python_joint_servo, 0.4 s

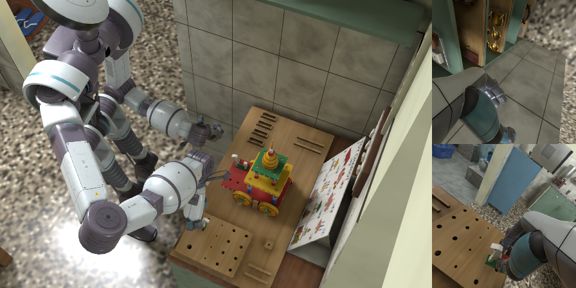R joints 100 51 -118 122 65 -102 166, 503 -305 946, 0 0 -100, -2 -100 0, 7, tips 21 43 153, 33 70 155, 9 71 154. L joints -4 2 -17 107 132 100 156, 332 276 711, -44 83 -34, -71 -9 70, 56, tips 22 -19 153, 30 -96 155, 6 -96 154. Torso joints 556. Base. Camera 834 -949 2585, -19 50 -84, 95 31 -3
right.servo_j([1.745, 0.895, -2.063, 2.131, 1.134, -1.784, 2.899])
right.gripper.move(0.007)
right.move_thumb(0.021, 0.043, 0.153)
right.move_index(0.033, 0.070, 0.155)
right.move_middle(0.009, 0.071, 0.154)
left.servo_j([-0.069, 0.042, -0.292, 1.862, 2.311, 1.737, 2.727])
left.gripper.move(0.056)
left.move_thumb(0.022, -0.019, 0.153)
left.move_index(0.030, -0.096, 0.155)
left.move_middle(0.006, -0.096, 0.154)
torso.move(0.556)
base.move(0.000, 0.000, 0.000)

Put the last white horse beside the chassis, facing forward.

right.servo_j([1.845, 0.957, -2.168, 2.273, 0.860, -1.655, 2.517])
right.gripper.move(0.000)
right.move_thumb(0.023, 0.058, 0.148)
right.move_index(0.032, 0.061, 0.152)
right.move_middle(0.009, 0.065, 0.152)
left.servo_j([-0.070, 0.042, -0.292, 1.860, 2.311, 1.737, 2.728])
left.move_thumb(0.022, -0.020, 0.153)
